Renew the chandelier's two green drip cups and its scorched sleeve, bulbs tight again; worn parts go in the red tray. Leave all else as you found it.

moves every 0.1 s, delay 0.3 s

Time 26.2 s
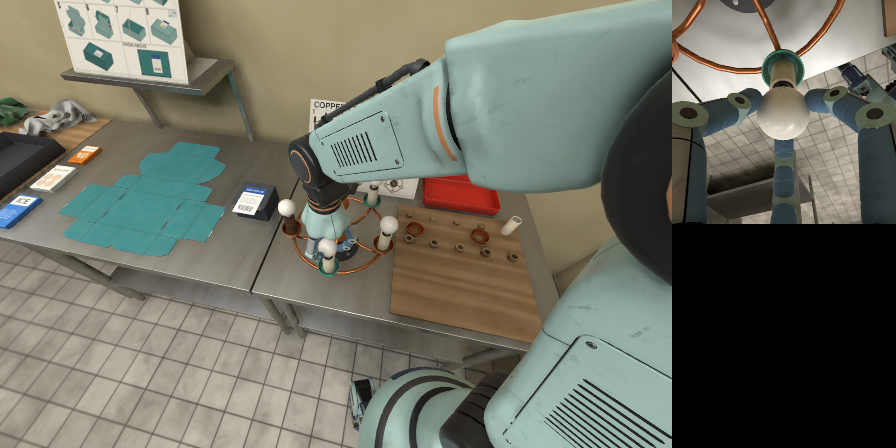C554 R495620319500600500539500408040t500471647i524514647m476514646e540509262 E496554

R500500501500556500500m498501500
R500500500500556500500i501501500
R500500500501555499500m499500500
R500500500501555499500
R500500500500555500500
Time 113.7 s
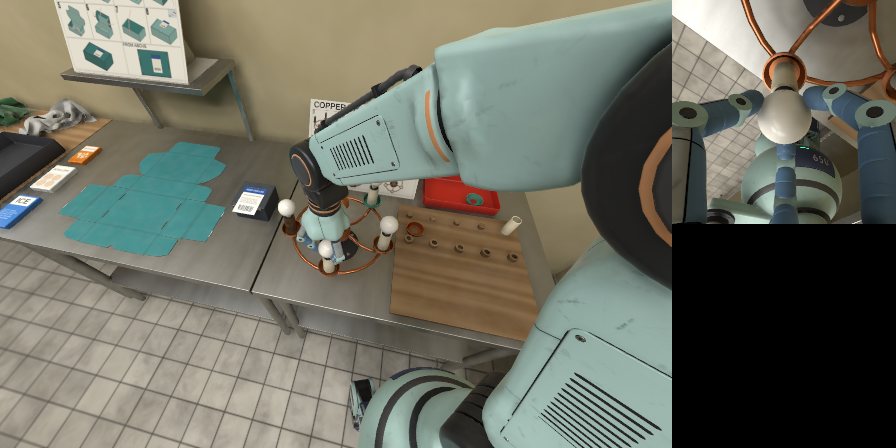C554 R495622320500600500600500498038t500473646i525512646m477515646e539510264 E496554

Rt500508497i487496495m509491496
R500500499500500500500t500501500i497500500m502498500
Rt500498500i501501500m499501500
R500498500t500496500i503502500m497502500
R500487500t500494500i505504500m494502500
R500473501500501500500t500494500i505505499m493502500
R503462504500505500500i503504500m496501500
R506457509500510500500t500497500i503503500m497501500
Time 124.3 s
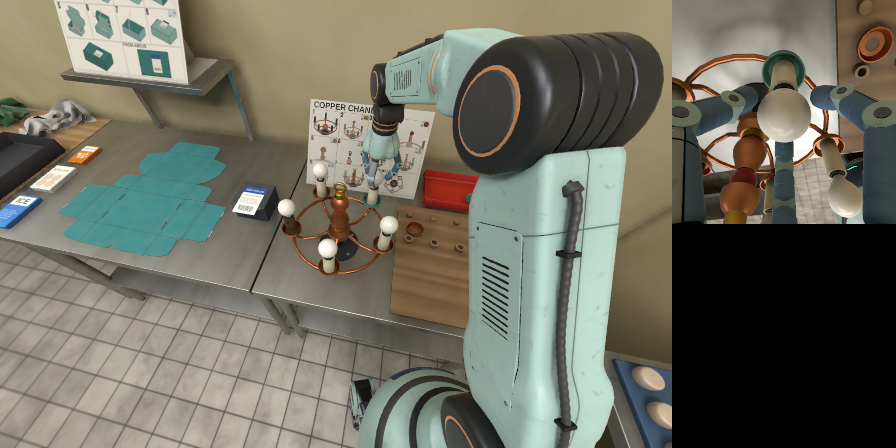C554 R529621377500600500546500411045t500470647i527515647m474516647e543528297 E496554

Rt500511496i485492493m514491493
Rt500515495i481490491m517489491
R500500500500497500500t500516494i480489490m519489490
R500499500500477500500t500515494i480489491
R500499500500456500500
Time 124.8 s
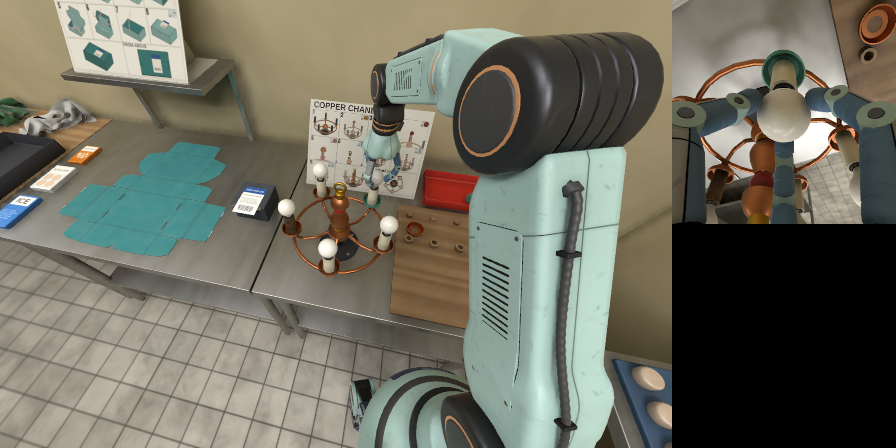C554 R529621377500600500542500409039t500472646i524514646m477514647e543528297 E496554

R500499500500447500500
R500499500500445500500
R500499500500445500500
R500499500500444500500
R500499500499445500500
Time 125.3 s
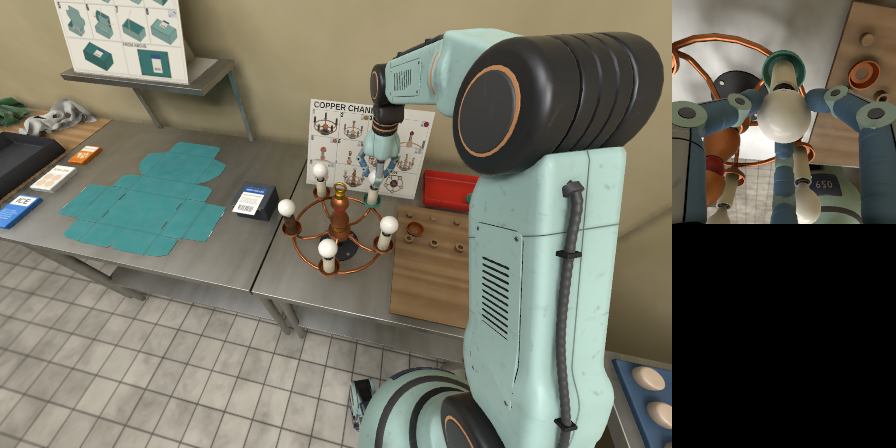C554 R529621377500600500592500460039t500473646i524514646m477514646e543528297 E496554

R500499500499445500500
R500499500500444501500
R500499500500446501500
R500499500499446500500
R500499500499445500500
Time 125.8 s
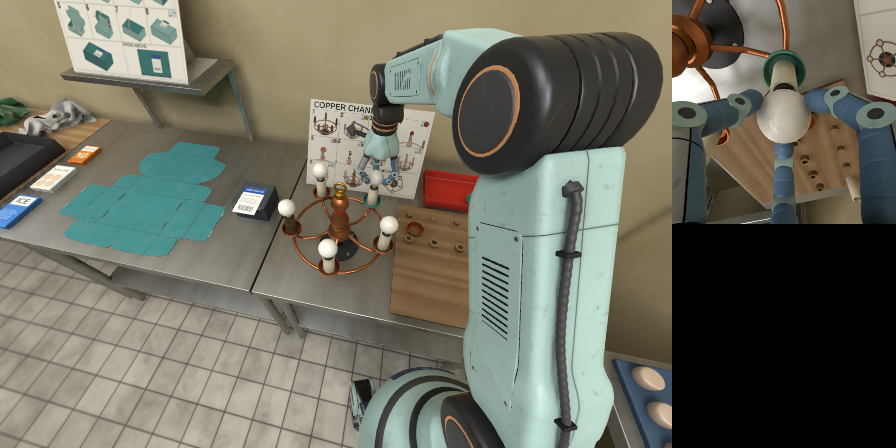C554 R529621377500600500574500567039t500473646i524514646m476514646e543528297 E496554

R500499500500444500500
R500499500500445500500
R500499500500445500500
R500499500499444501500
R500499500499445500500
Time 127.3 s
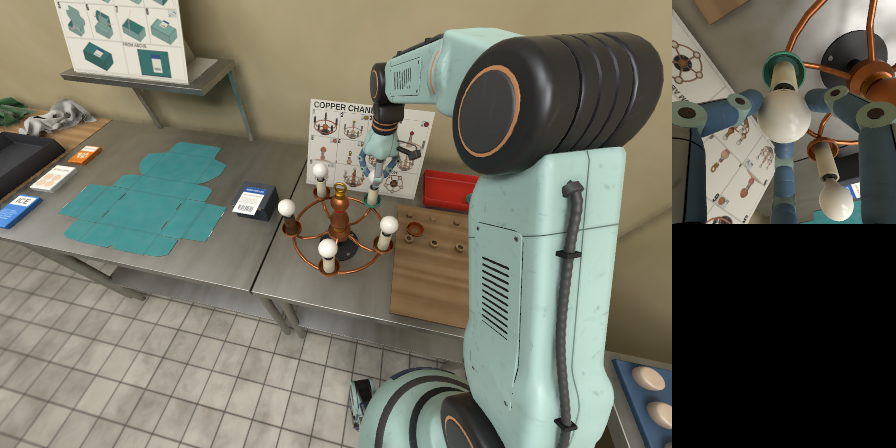C554 R529620377500600500417500445039t500473646i524514646m477514646e543528297 E496554

R500499500500449500500t500511496i486491494m515492494
R500499500500468500500t500504499i495497499m505497499
R500499500500493500500t500499500i501501500m499500500
R500500500500522500500t500497500i502502500m497501500
R500500500500544500500t500497500i503502500m497501500
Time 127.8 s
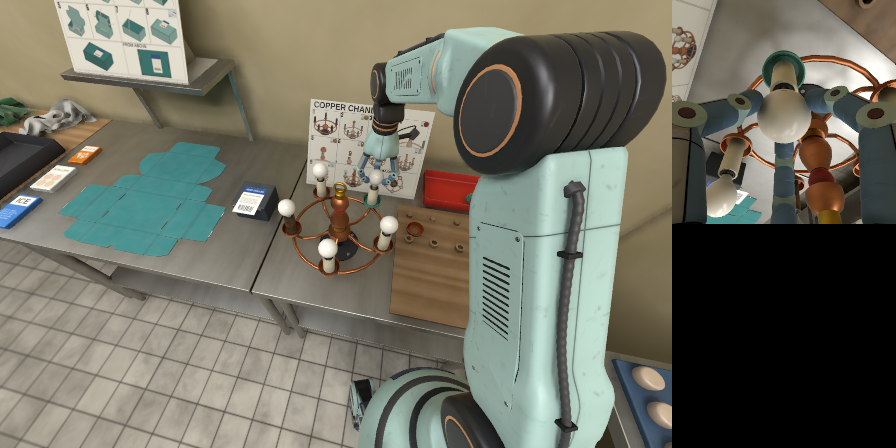C554 R529620377500600500491500400040t500472646i525514647m476514647e543528297 E496554

R500500500500553500500
R500500500500554500500m498501500
R500500500500555500500t500499500
R500500500500555499500t500499500
R500500500500556499500t500499500
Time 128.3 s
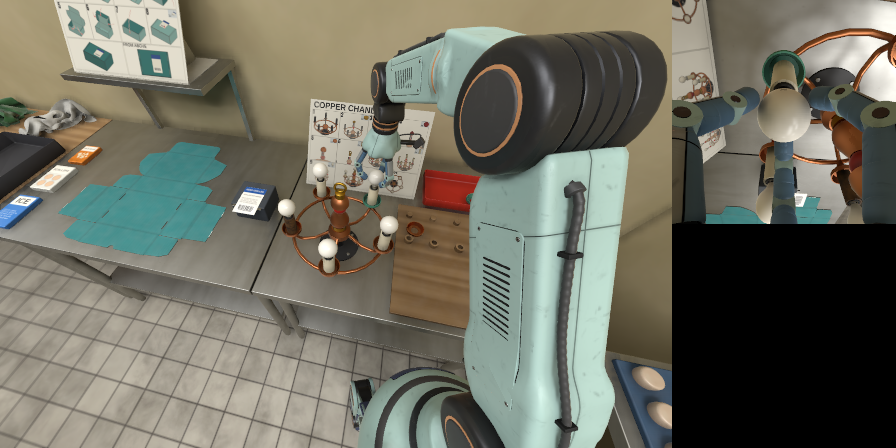C554 R529620377500600500420500440047t500469646i528516647m473516647e543528297 E496554

R500500500500555500500t500499500
R500500500500555500500
R500500500500556500500
R500500500500555500500
R500500500500556499500
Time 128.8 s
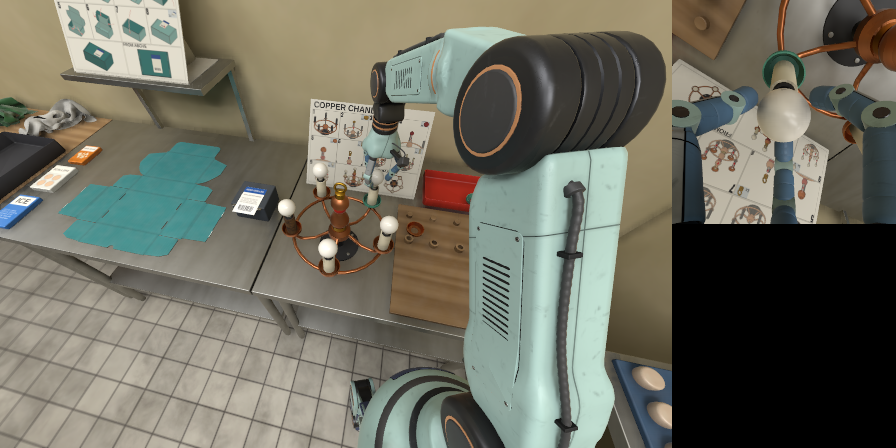C554 R529620377500600500404500528048t500467646i528516647m472516647e543528297 E496554

R500500500500555499500
R500500500501554500500
R500500500501555500500
R500500500500555500500
R500500500500556500500
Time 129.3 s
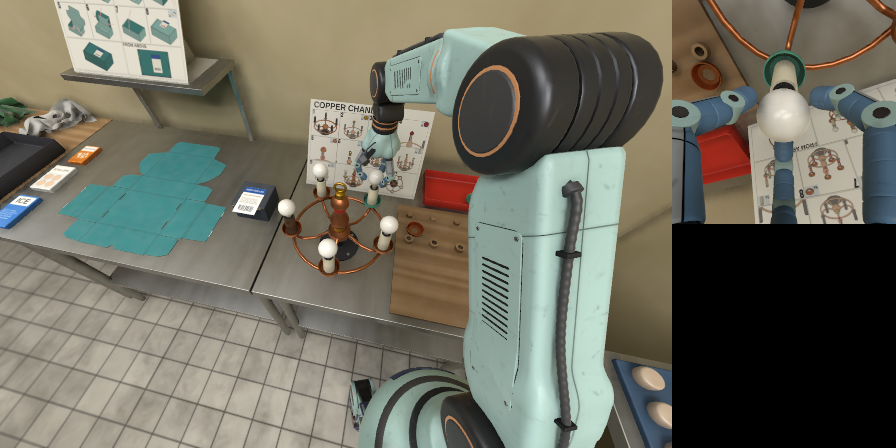C554 R529620377500600500484500599049t500467646i528516647m472516647e543528297 E496554

R500500500500555500500
R500500500500555500500
R500500500501555499500
R500500500501555499500
R500500500500555500500
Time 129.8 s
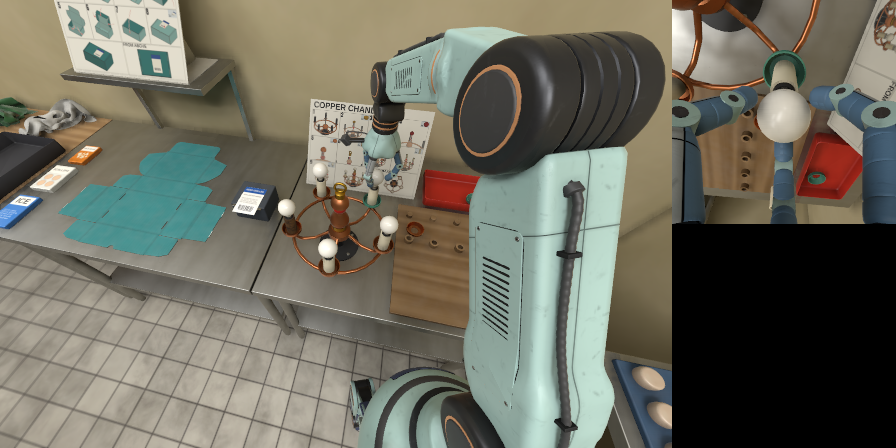C554 R529620378500600500570500571049t500467646i528516647m472516647e543528297 E496554

R500500500500554500500
R500500500500555500500
R500500500501556499500
R500500500501555499500
R500500500500555500500
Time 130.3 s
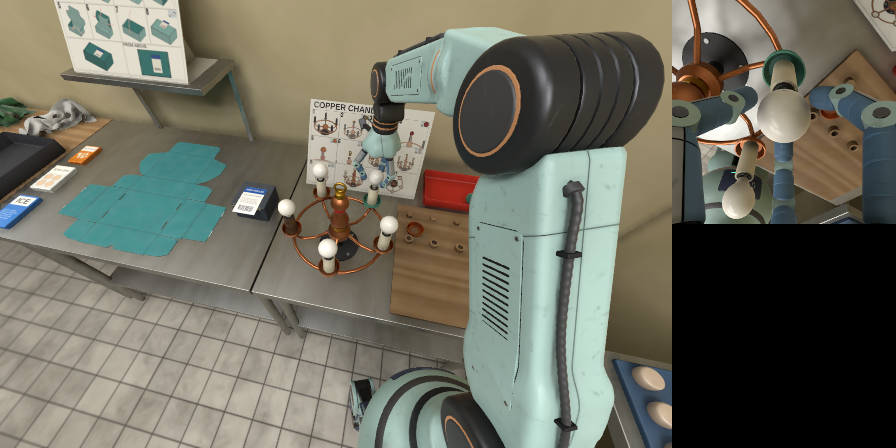C554 R529620378500600500594500466049t500467646i528516647m472516647e543528297 E496554

R500500500500551500500t500504500i495497500m505497500
R500500500500533500500
R500500500500513500500t500504500m505497500
R500500500t500504500i499500499m501500499
Rt500502499i495498498m505497498
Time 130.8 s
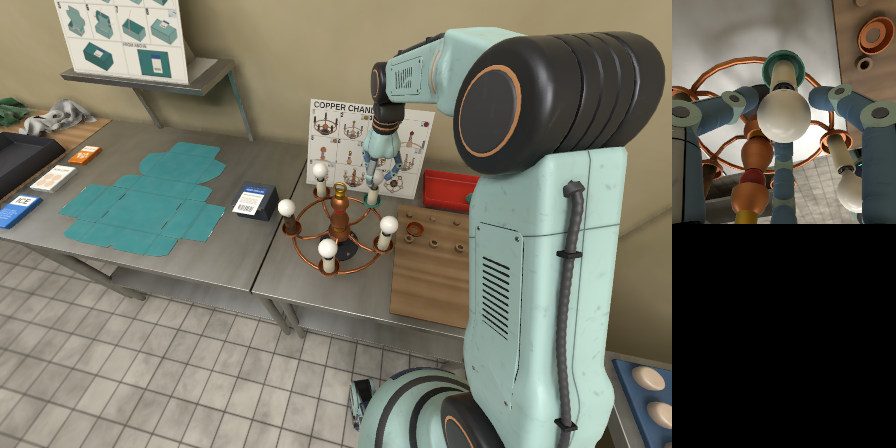C554 R529620377500600500541500409042t500470646i526514647m475514647e543528297 E496554

Rt500508497i487493495m513493495
Rt500513495i480489491m519488491
R500500500500496500500t500514494i479489490m521488490
R500499500500477500500t500514495
R500499500500457500500i480490491
R500499500500447500500
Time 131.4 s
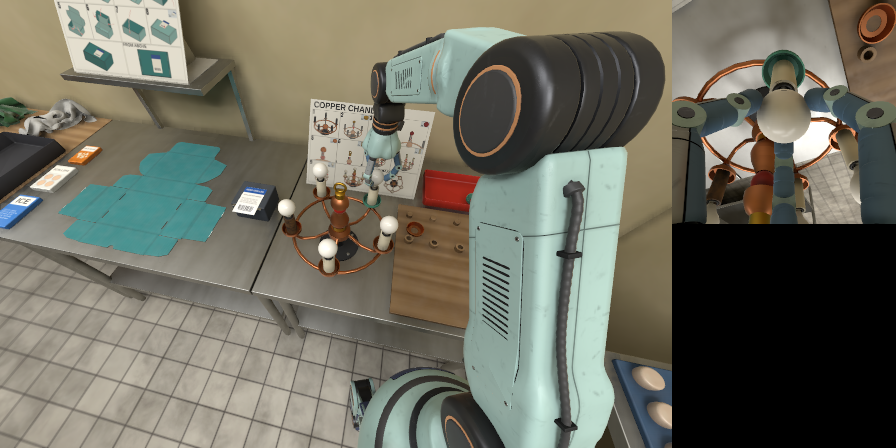C554 R529620377500600500542500409039t500472646i524513646m476513646e543528297 E496554

R500499500500445500500
R500499500500445500500
R500499500500444501500
R500499500499444501500
R500499500499444500500
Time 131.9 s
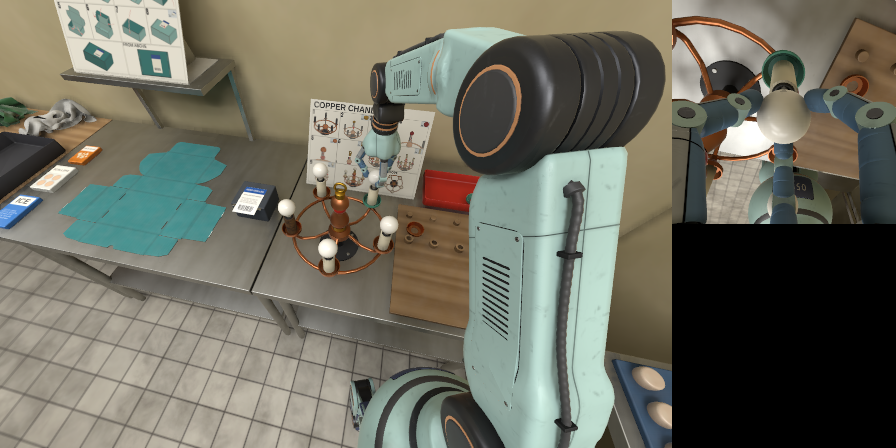C554 R529620377500600500598500479038t500473646i524513646m476513646e543528297 E496554

R500499500500445500500
R500499499500445500500
R500499500500445500500
R500499500499445500500
R500499500499445501500
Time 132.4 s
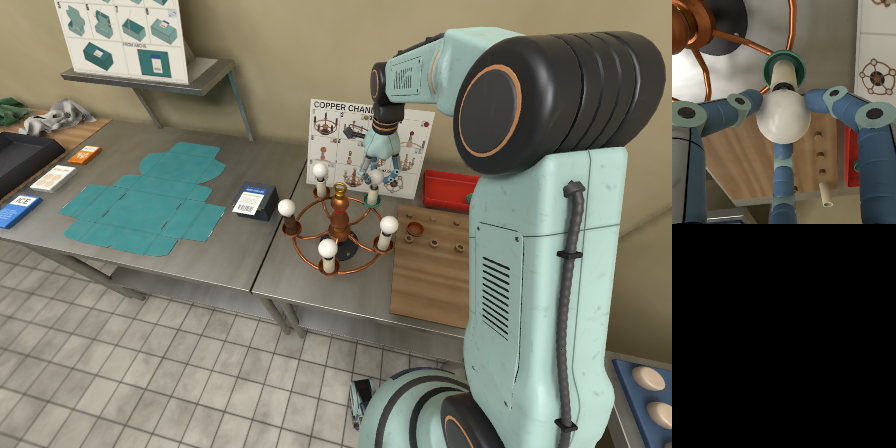C554 R529620377500600500559500581038t500473646i524513646m476513646e543528297 E496554

R500499500500445501500
R500499500500444500500
R500499500500445500500
R500499500500445500500
R500499500500445500500
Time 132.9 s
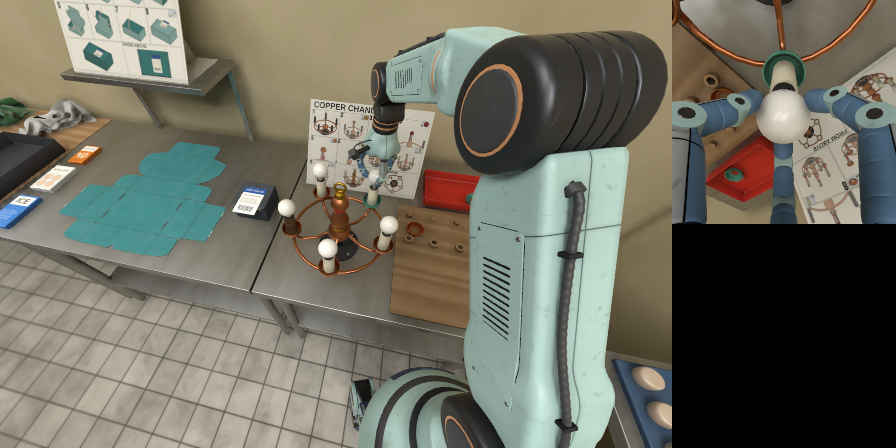C554 R529620377500600500460500592038t500472646i523513646m476513646e543528297 E496554

R500499500499445500500
R500499500499445500500
R500499500500445500500
R500499500500445500500
R500499500500445500500
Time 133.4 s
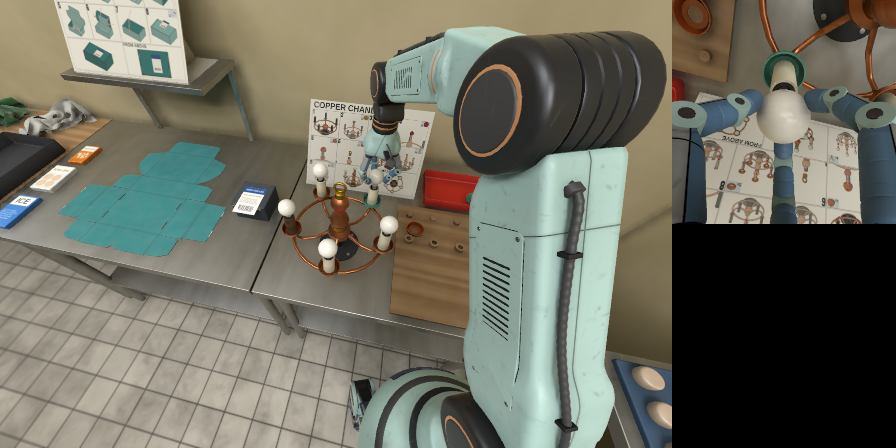C554 R529620377500600500403500523038t500472646i524513646m476513646e543528297 E496554

R500499500499446501500
R500499500499445500500i481489491m521490490
R500499500500444500500
R500499500500444500500
R500499500500448501500t500511496i485492494m516492494
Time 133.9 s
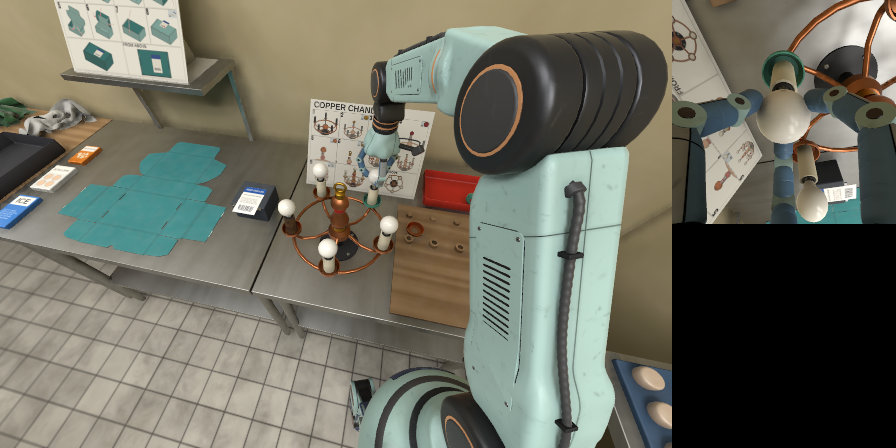C554 R529620377500600500430500429038t500472646i524513646m476513646e543528297 E496554

R500499500500468500500t500504499i495497499m505497499
R500499499500492500500t500499500i501501500m499500500
R500499499500519500500t500497500i503501500m497501500
R500500500500538500500t500497500i503502500m497502500
R500500500500547500500
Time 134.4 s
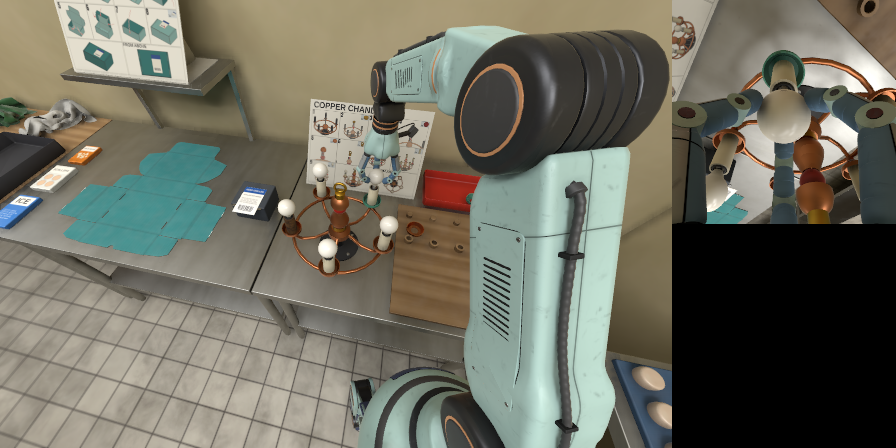C554 R529620377500600500487500401042t500471646i526513647m475514647e543527297 E496554

R500500500500549500500i501501500
R500500500500548500500i501501500m499501500
R500500500500548499500t500499500i501501500
R500500500500548499500
R500500500500548500500i500501500m499500500
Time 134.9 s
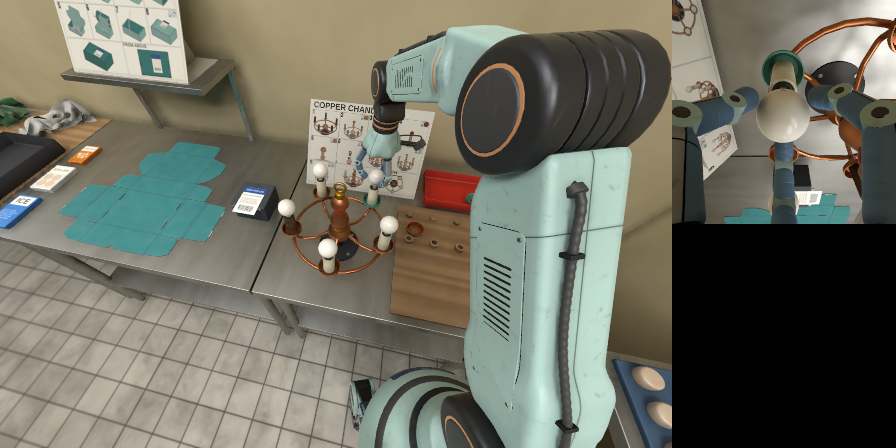C554 R529620377500600500416500446047t500468646i528515647m472516647e543527297 E496554

R500500500500548500500
R500500500500549500500
R500500500500549500500
R500500500500544500500t500504501i495497500m505497500
R500500500500528500500
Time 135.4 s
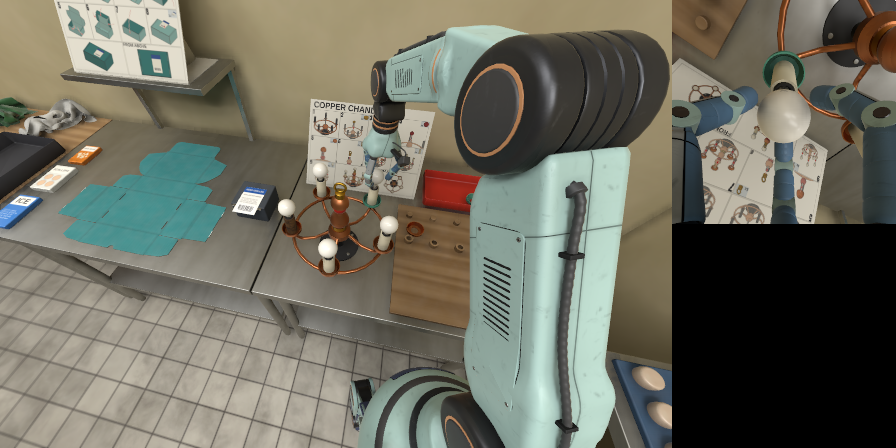C554 R529620377500600500406500534049t500468646i528516647m471516647e543527297 E496554

R500500500500511500500t500505500i495497500m505497500
Rt500506499m501500499
Rt500505498i494497497m506496497
R500500500500500500500t500510496i486493494m514492494
Rt500515493i480489490m521488490
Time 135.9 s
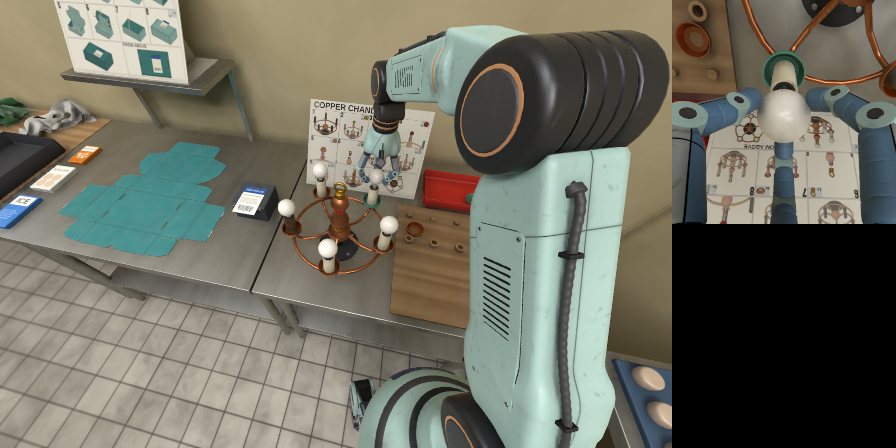C554 R529619377500600500423500564042t500472647i525514647m474515647e543527297 E496554

R500499500500497500500t500511496i485492494m515491494
R500499500500480500500
R500498500500462500500t500512496i484491493m516490493
R500498500500453500500t500514495i482490492m519490492
R500498500500452500500t500515494i480489491m521489491
R500498500500451500500
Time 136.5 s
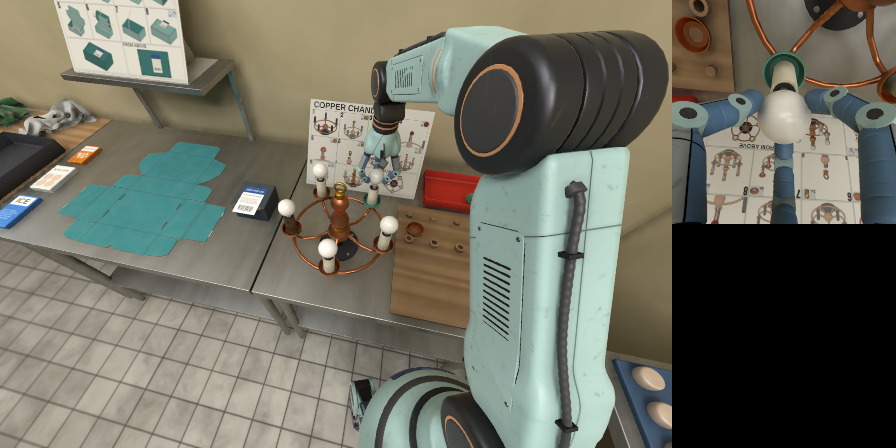C554 R529620377500600500408500539039t500473646i524514646m475514646e543528297 E496554

R499498500500452500500
R499498500500450501500
R500497499500451501500
R500497499500452500500
R499497499500451500500
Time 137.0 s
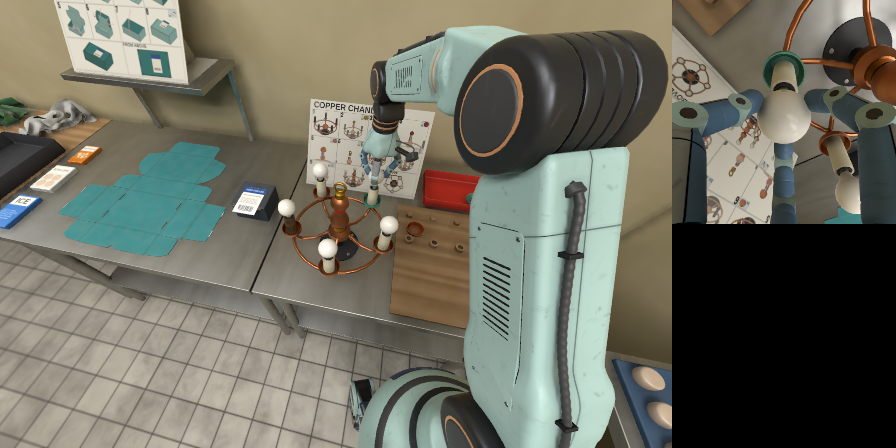C554 R529620377500600500413500450038t500473646i524513646m476513646e543528297 E496554

R499497499500452500500
R500497499500454500500
R500499500500471500500
hold
hold
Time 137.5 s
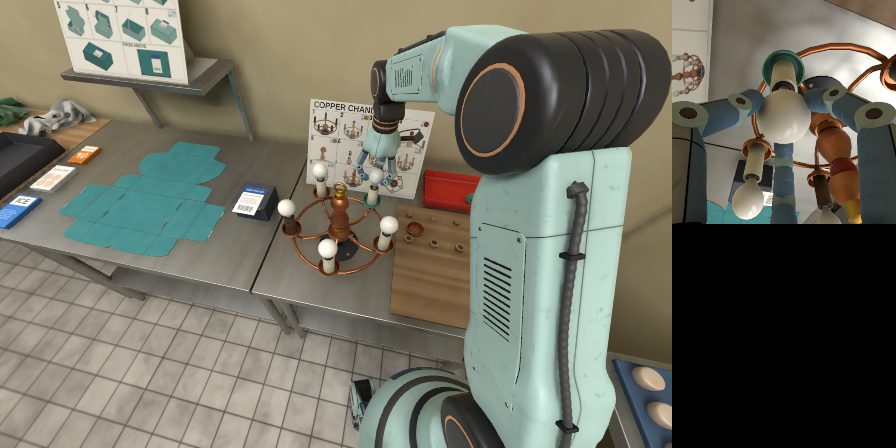C554 R529619377500600501484501401038t500473646i524513647m476514647e543527297 E496554

hold
hold
R500491499
R501482499
R505475498500501500500
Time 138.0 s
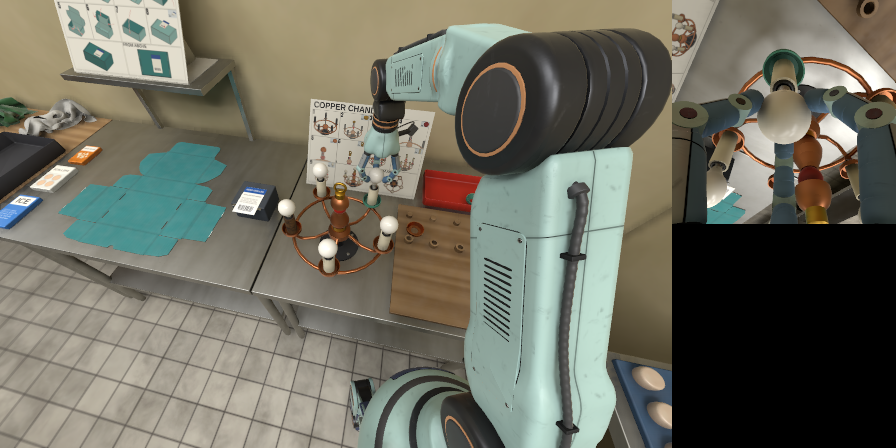C554 R529619377500600501492501400038t500473646i524513647m476514647e543527297 E496554

R512473495499503500500
R527477488499507500500
R541487482500510500500
R549496478500512500500
R550505477500513500500
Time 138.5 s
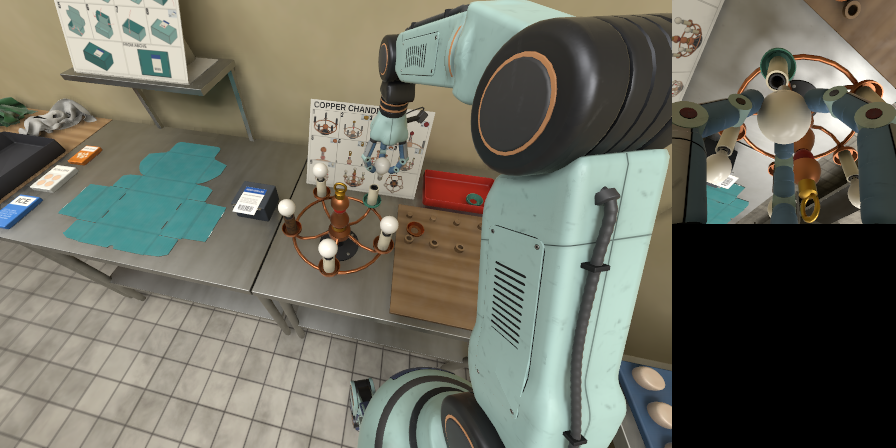C554 R537606373500600500485500401038t500473646i524513647m476514647e546523291 E496554

R549511478500514500500
R548515478499514499500
R548519478499513499500
R548522479500513499500
R547524479500514499500
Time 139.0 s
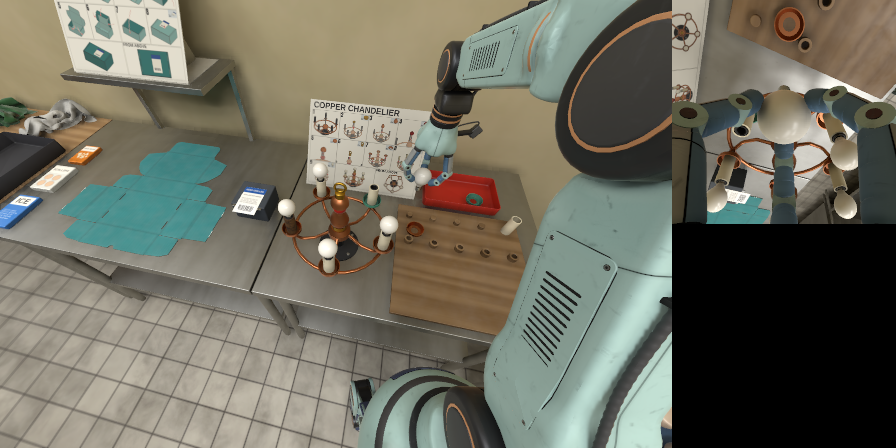C554 R561610363499600500463500407038t500473646i524513647m476514647e555516282 E496554

R544526480500514500500i479490490
R542529481500513500500
R540533482499512499500
R535538484499511499500
R529542487500510499500
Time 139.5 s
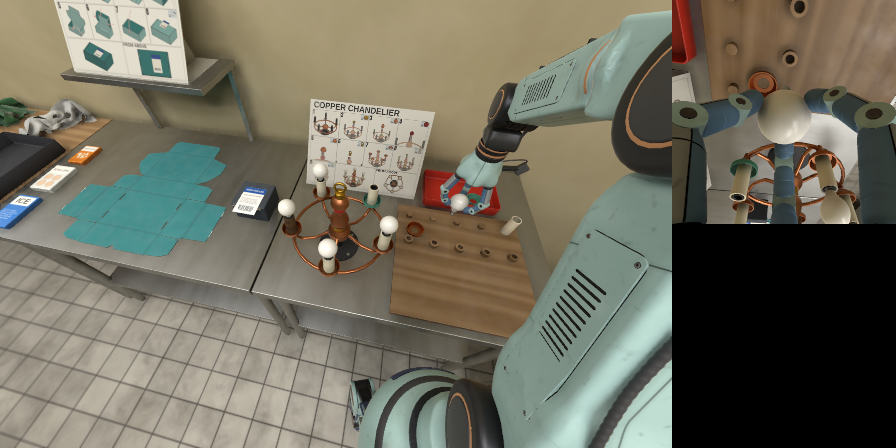C554 R586624352499600500441500419038t500473646i523513646m476514647e563517281 E496554

R519538491500507499500
R508530496
R501517499501501499500
hold
hold
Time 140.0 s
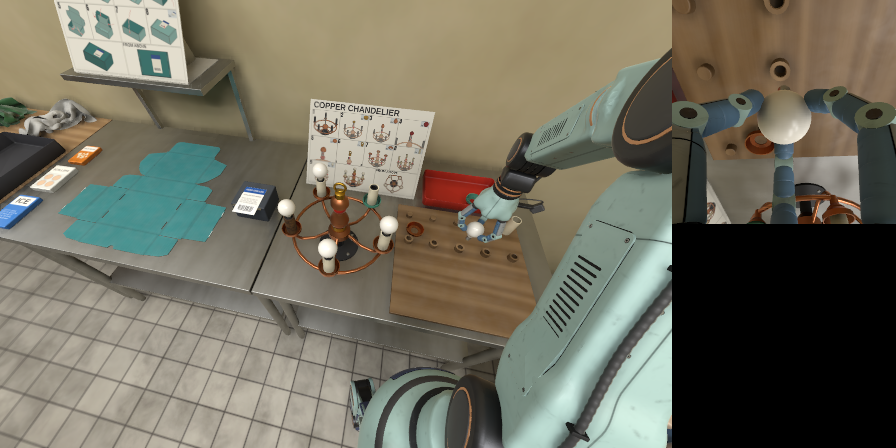C554 R599645346500600499430499429038t500473646i523513646m476514647e571523288 E496554

hold
hold
R501507503
R501513505
R501516504
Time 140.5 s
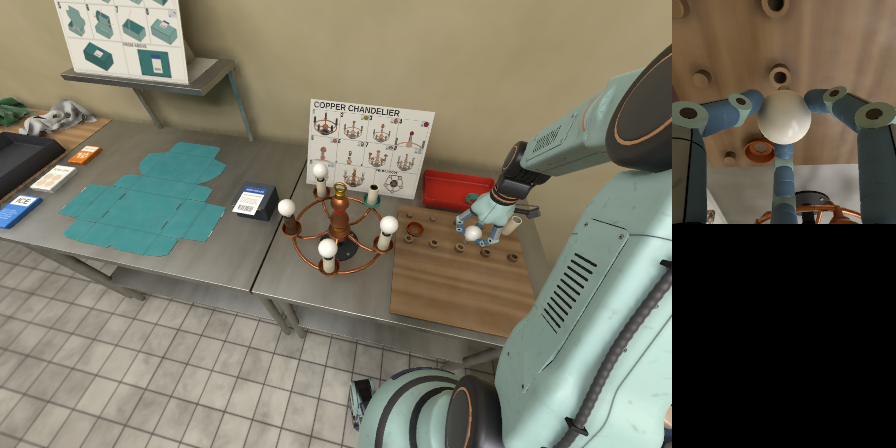C554 R599645346500600500430501429038t500473646i523513646m476514647e571523289 E496554

R500515501
R500513500
R500510500
R500508500
R500507500
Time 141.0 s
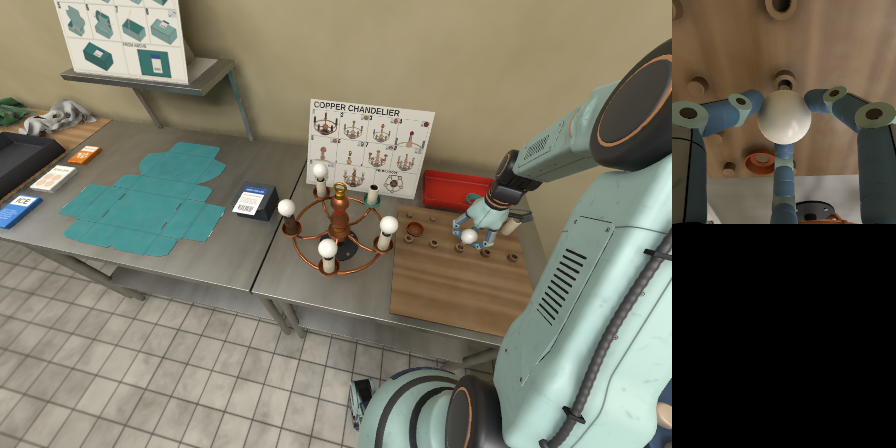C554 R599653347500600500430500429038t500473646i523513646m476514647e573527293 E496554

R500507500
R500507500
hold
R500501500
hold
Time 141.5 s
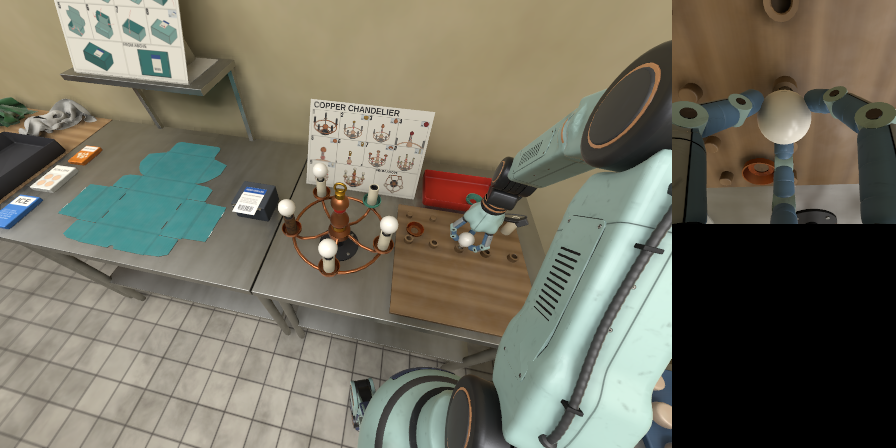C554 R599656347500600500430500429038t500473646i523513646m476514647e574529295 E496554

hold
R500500500
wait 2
Rt500507498i489495496m511494496
R500500500500499500500t500501500i499500500m501500500
Rt500498500i502501500m498501500
R500498500t500496500i503502500m497502500
R500486500t500492500i507504500m493504500
R499473500t500492500i507504500
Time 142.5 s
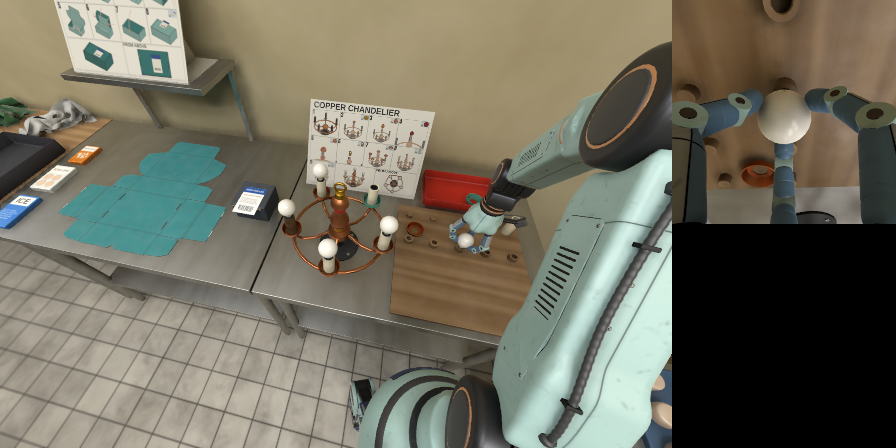C554 R599657347500600500430501428042t500472647i525514647m474515647e574529296 E496554

R496461501500499500500t500495500i505503500m496502500
R491455504499497500500t500502500i499499500m502499500
R481456509499494500500t500506499i493496498m507496498
R470462513499491501500t500504500i496497500m505497500
R462466517500489501500i497498499m503498499
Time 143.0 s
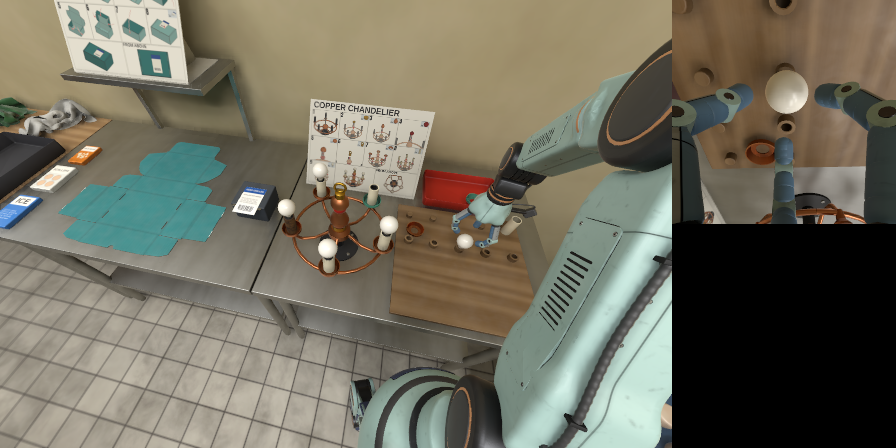C554 R597641348501600500432501427056t500464647i531518647m469518647e570522288 E496554

R459470518500489500500t500506499i493496498m507496498
R457475519500489500500t500502500i498499500m503499500
R455479520500488501500t500506498i493496498m507496498
R454482520499488501500t500499500i503502501m497502501
R454484520499488501500t500499501i503502501
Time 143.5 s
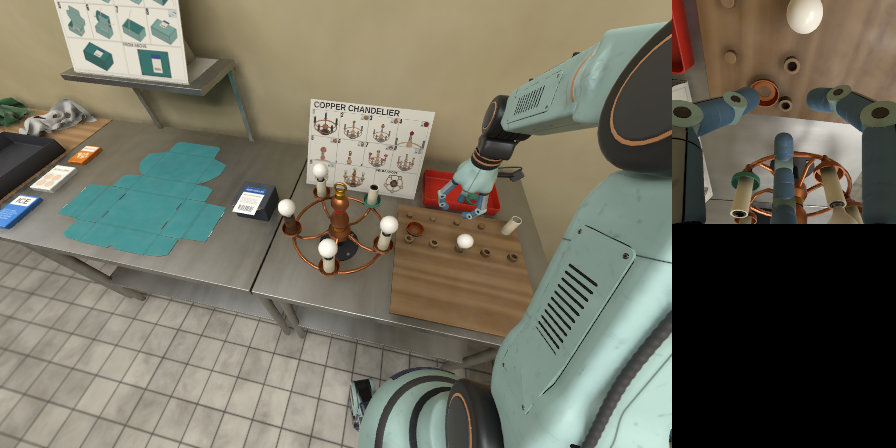C554 R577623357501600500447501415039t500471646i523513645m477513645e560517283 E496554

R452487521500488501500
R452491521500488501500
R452495521500488500500
R452500521501489500500
R453509520501490501500
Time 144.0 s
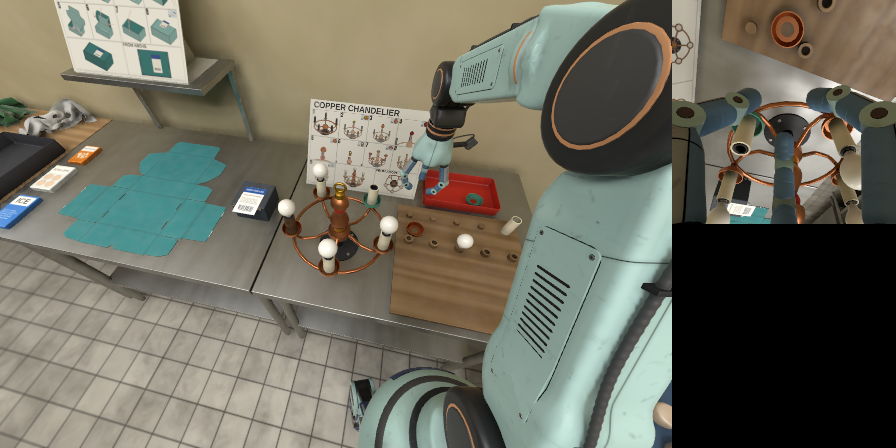C554 R549615369500600499470500405043t500470647i526515646m474515646e552520288 E496554

R460520517500491501500
R475533511500494501500
R489541505t500505500i496498500m504498500
R497537501
R500527500t500506500m504498500
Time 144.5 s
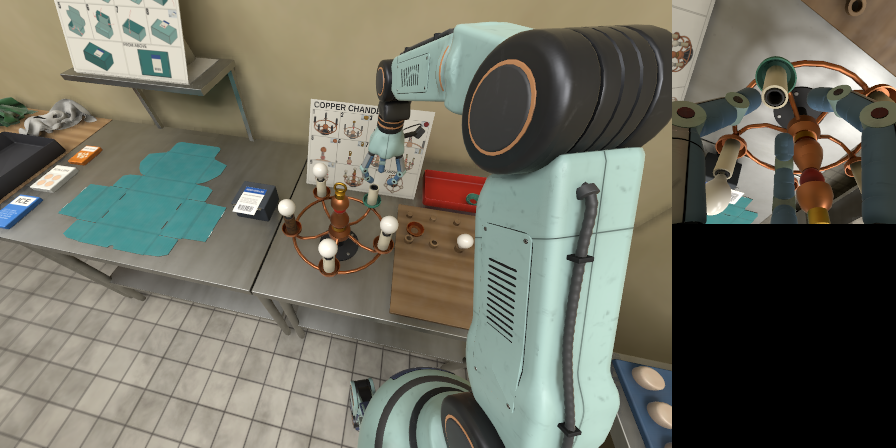C554 R529625377500600499485500401043t500471647i526515646m474515646e543528298 E496554

R500515500t500506500i496498500m504498500
Rt500505500i496498500m504498500
Rt500505500i496498500m504498500
Rt500501499i496498500m504497500
Rt500500499i501500500m504497500
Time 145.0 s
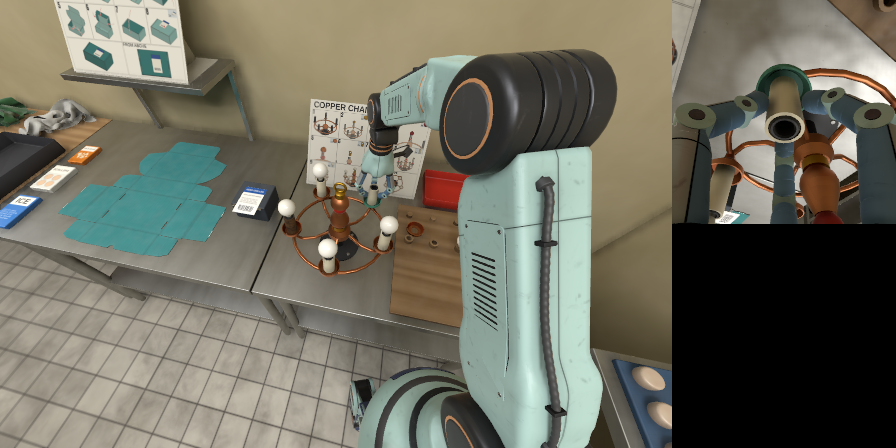C554 R529635377500600500485500401030t500479647i521512646m480512646e542532302 E496554

Rt500504499i498498499m502499499
Rt500509497i493495496m506496496
Rt500512495i487492494m510494494
Rt500509496i490494495m508495496
hold
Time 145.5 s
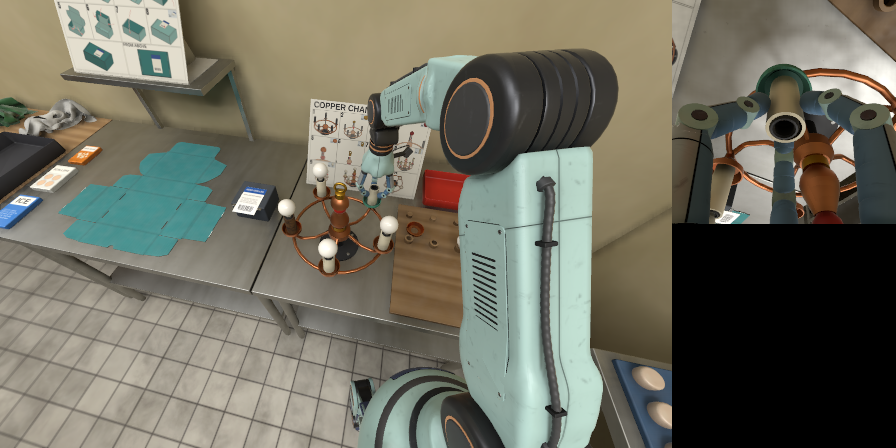C554 R529635377500600500485500401026t500480647i520511646m482510646e542532302 E496554

R500498499m509495496
R500489500t500509497i490493496
R500479500
R500473499t500510496i490492495m510495495
R500471500i489492495m511494495
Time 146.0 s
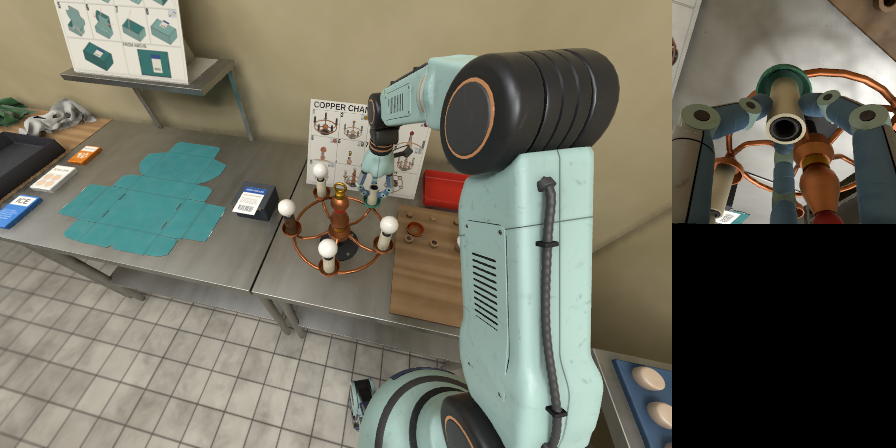C554 R529632378500600500485500401024t500481647i518511646m483510646e542531301 E496554

R500471500i489492494
R501471500i488492494
R504469500
R509468500499502500500t500511495m511494495
R523474500499506500500
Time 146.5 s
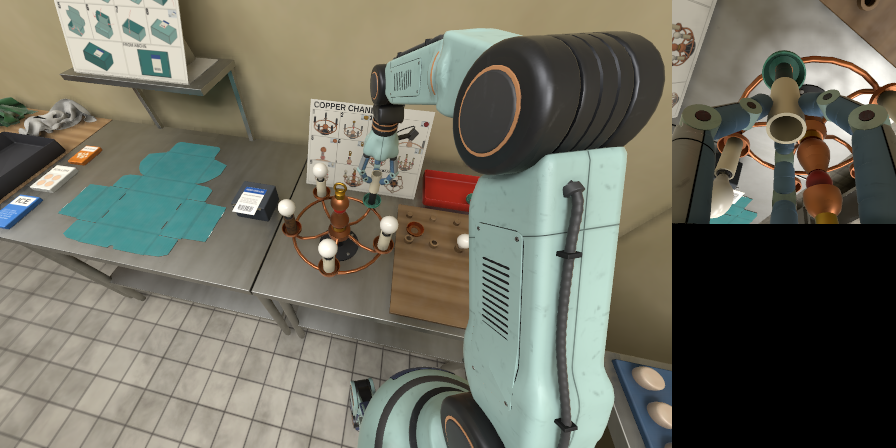C554 R529616377500600500485500401024t500481647i519511646m483510646e543527297 E496554

R538483499500509500500i487491493m512494494
R547496498500510500500
R550507498500511500500
R549514499500511499500
R549519499500511499500
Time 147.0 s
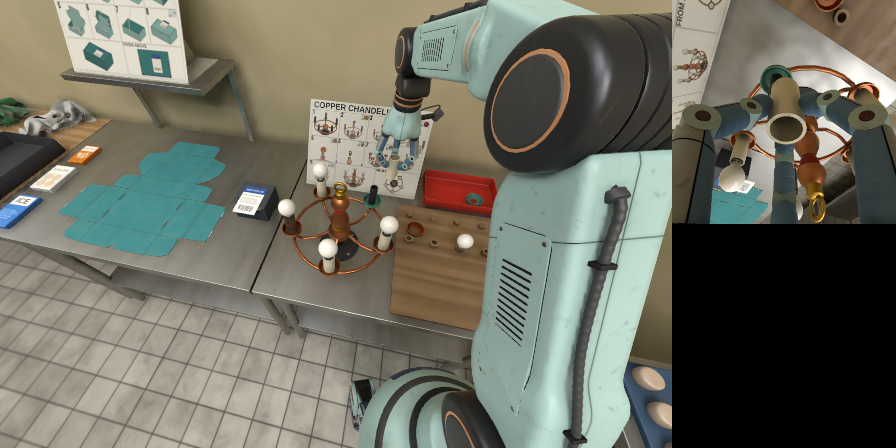C554 R546607377499600500472500404024t500481646i518511646m483510646e549524293 E496554

R547524499500510499500
R545528499500510500500
R541531499500509500500
R537535498500508499500
R531540499500507499500
